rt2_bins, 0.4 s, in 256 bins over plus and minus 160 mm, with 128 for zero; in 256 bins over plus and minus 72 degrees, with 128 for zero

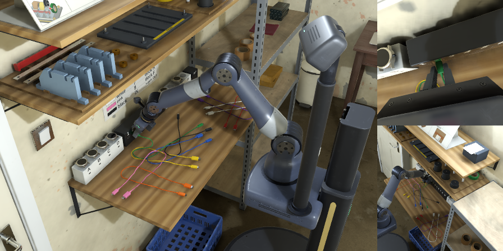R 682 125 969, 50 1 -87, 0 -100 -1, 18. Base. Camera -217 1255 2085, 39 -69 -60, -88 -48 -1

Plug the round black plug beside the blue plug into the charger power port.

0 128 128 130 127 129 128 183 128 128 128
